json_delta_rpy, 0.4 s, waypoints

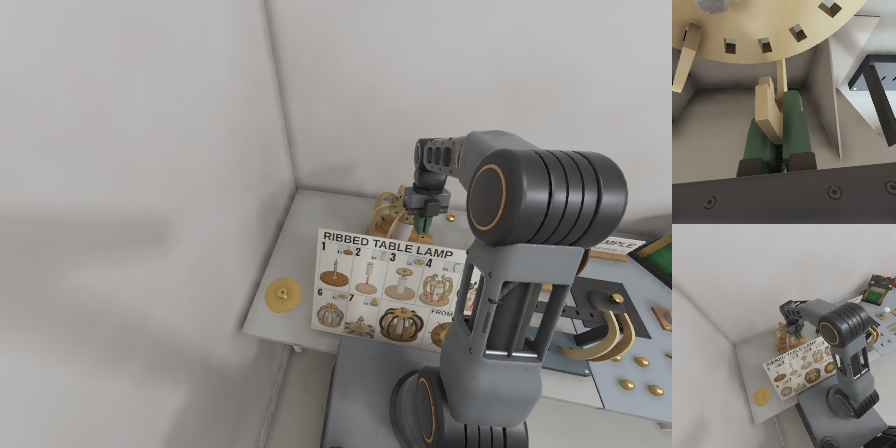R 450 29 209, -34 -9 -94, 24 -97 0, 4. Base. Camera 15 179 737, 61 10 -79, 17 -99 0

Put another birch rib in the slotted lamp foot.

{"arm": {"position": {"x": -0.5, "y": -0.3, "z": -8.0}, "rotation": {"roll": 0.0, "pitch": -0.1, "yaw": 0.0}, "grip": 0.01}}
